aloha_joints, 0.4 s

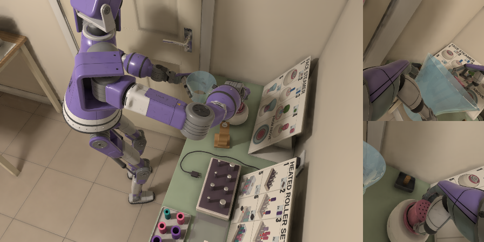R joints 92 40 -104 85 73 -32 15, 549 -119 103, 0 0 -100, 78 63 0, 49, tips 15 15 124, 24 79 125, 6 79 125, -10 40 62. L joints 3 26 -32 103 -51 -8 148, 410 35 62, 41 -87 -28, -90 -43 0, 91, tips 14 8 124, 21 -102 126, 4 -96 126, -12 -95 121. Torso joints 513. Base. Camera 119 -864 1156, 12 56 -82, 97 -25 -2
[0.056, 0.450, -0.552, 1.796, -0.886, -0.146, 2.591, 0.95, 0.014, 0.008, 0.124, 0.021, -0.102, 0.126, 0.004, -0.096, 0.126, -0.012, -0.095, 0.121, 1.609, 0.703, -1.821, 1.489, 1.268, -0.550, 0.266, 0.51, 0.015, 0.015, 0.124, 0.024, 0.079, 0.125, 0.006, 0.079, 0.125, -0.010, 0.040, 0.062, 0.513, 0.000, 0.000, 0.000]

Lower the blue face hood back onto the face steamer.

[0.056, 0.451, -0.552, 1.796, -0.886, -0.147, 2.591, 0.80, 0.015, -0.010, 0.127, 0.021, -0.094, 0.127, 0.004, -0.091, 0.126, -0.012, -0.095, 0.121, 1.469, 0.658, -1.639, 1.621, 0.664, -0.996, 1.208, 0.35, 0.017, 0.041, 0.118, 0.022, 0.066, 0.123, 0.006, 0.065, 0.121, -0.010, 0.040, 0.058, 0.513, 0.000, 0.000, 0.000]
